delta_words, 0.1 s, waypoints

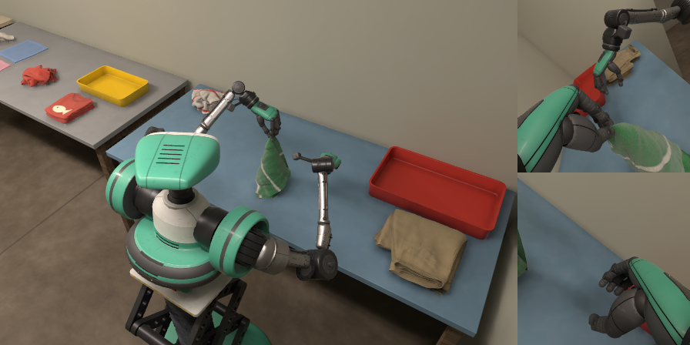R 221 1110 1178, 1 97 23, 42 -21 88, 45, tips 15 17 124, 21 77 125, 4 77 125, -12 77 122, -28 79 109. L 22 1004 1286, 21 97 -11, -86 24 45, 0, tips 18 -39 124, 21 -52 126, 8 -52 126, -12 -47 122, -28 -49 109. Base. Camera 1296, -2 68 73, 100 3 0

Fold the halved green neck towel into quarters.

R right 20 down 12 near 6 tipaway 1 tipright 1 open 1t500500500i501500501m501499500r500500500l500500500 L right 15 down 25 near 5 tipright 1t504458475i497526487m496513493r500500500l500499500 B500500500
